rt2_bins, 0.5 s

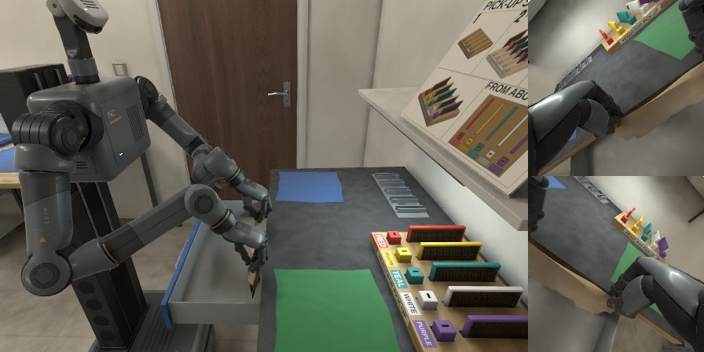R 498 -233 841, 0 0 -100, 100 -1 0, 0, tips 17 33 123, 24 48 124, 6 49 125, -13 48 121. L 496 -39 841, 1 0 -100, -100 0 -1, 0, tips 15 -45 121, 24 -54 125, 6 -58 123, -13 -50 121. Base. Camera 577 -812 1379, -6 89 -45, 100 4 -5

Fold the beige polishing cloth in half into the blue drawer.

0 122 128 110 128 126 128 255 128 128 128 128 128 128 128 128 128 128 128 128 123 128 109 127 130 128 255 128 128 128 128 128 128 128 128 128 128 128 128 128 128 128
